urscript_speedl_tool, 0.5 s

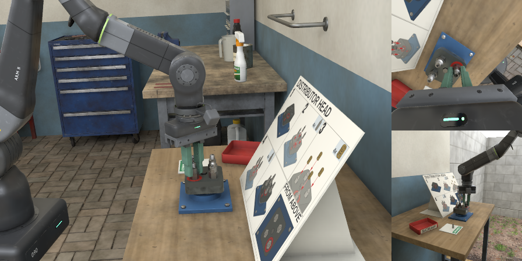R -26 391 904, 0 100 0, -80 0 -60, 18. Base. Camera 475, -2 31 95, 100 5 0

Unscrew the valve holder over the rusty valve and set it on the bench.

speedl(in_tool([0.000, -0.001, -0.001, 0.00, 0.00, -2.09]), a=5)
rq_move(255)
set_base([0.000, 0.000, 0.000])
